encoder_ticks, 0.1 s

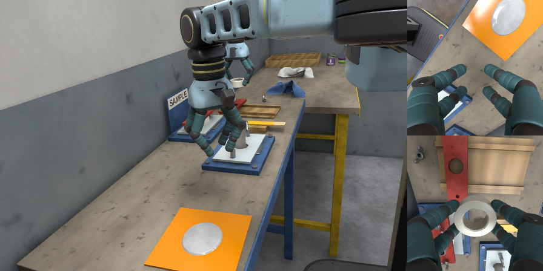R joints 99 59 -98 111 -86 89 57, 450 -241 138, 0 -1 -100, -100 10 -1, 41, tips 19 -29 130, 19 29 131, -19 29 131, -19 -28 130. L joints 123 75 -123 123 -83 85 80, 393 301 134, 0 0 -100, 82 58 -1, 23, tips 19 20 131, 19 -20 131, -19 -20 131, -19 20 131. Torso joints 692. Base. Camera 235 839 378, 30 -88 -37, -95 -28 -10
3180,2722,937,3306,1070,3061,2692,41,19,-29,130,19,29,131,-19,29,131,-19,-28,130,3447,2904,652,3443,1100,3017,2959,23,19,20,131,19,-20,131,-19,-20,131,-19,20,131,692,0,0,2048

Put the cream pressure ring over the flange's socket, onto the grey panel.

3193,2615,930,3328,1093,3042,2818,26,19,-16,128,19,11,126,-19,11,126,-19,-11,126,3449,2905,654,3443,1102,3020,2958,24,19,20,131,19,-20,131,-19,-20,131,-19,20,131,690,0,0,2048
